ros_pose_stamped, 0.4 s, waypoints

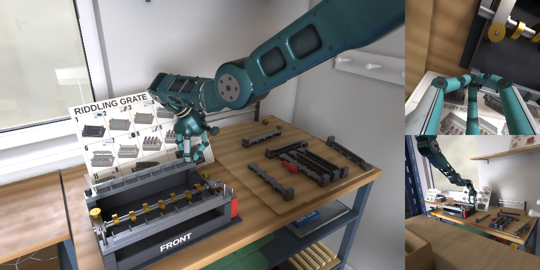R 515 234 103, 0 1 -100, -18 98 1, 10, tips 0 -12 151, 12 7 151, -12 7 151. Base. Camera -205 324 562, 87 -15 -46, -18 -98 -1
pose: {position: {x: 0.5155, y: 0.2337, z: 0.1031}, orientation: {x: -0.089, y: 0.996, z: 0.003, w: 0.000}}
gripper: {position: 0.0103}
thumb: {thumb_x: 0.0000, thumb_y: -0.0124, thumb_z: 0.1508}
index: {index_x: 0.0123, index_y: 0.0071, index_z: 0.1505}
middle: {middle_x: -0.0119, middle_y: 0.0069, middle_z: 0.1510}
base: {forward: 0.0000, left: 0.0000, turn_left: 0.000}

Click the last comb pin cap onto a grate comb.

pose: {position: {x: 0.5169, y: 0.2350, z: 0.1000}, orientation: {x: -0.087, y: 0.996, z: 0.001, w: 0.001}}
gripper: {position: 0.0000}
thumb: {thumb_x: 0.0000, thumb_y: 0.0023, thumb_z: 0.1429}
index: {index_x: -0.0084, index_y: -0.0052, index_z: 0.1372}
middle: {middle_x: 0.0092, middle_y: -0.0056, middle_z: 0.1372}
